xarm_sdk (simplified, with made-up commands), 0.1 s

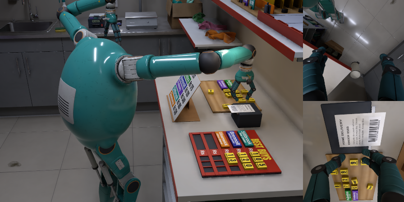R 513 -464 110, 1 0 -100, -84 54 -1, 39, tips 0 -29 146, 12 28 146, -12 28 147. L 268 365 272, -1 0 -100, -3 100 0, 126, tips 0 75 145, 12 -74 147, -12 -74 147. Base. Camera -695 -1334 822, 53 71 -46, 80 -60 -1
right.set_servo_cartesian([512.8, -464.1, 109.7, -179.4, 0.5, -122.5])
right.set_gripper_position(265)
right.move_thumb(0.0, -28.5, 145.9)
right.move_index(11.5, 27.7, 146.3)
right.move_middle(-11.5, 28.2, 146.5)
left.set_servo_cartesian([268.1, 364.8, 272.2, 179.9, -0.8, -178.5])
left.set_gripper_position(850)
left.move_thumb(0.0, 75.1, 145.4)
left.move_index(11.5, -74.0, 146.5)
left.move_middle(-11.5, -74.1, 146.5)
base.move(0.0, 0.0, 0.0)

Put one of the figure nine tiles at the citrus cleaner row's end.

right.set_servo_cartesian([561.8, -428.9, 93.7, -179.4, 0.5, -122.6])
right.set_gripper_position(268)
right.move_thumb(0.0, -28.8, 146.0)
right.move_index(11.5, 27.5, 146.3)
right.move_middle(-11.5, 28.4, 146.4)
left.set_servo_cartesian([268.2, 364.9, 272.0, 179.9, -0.7, -178.4])
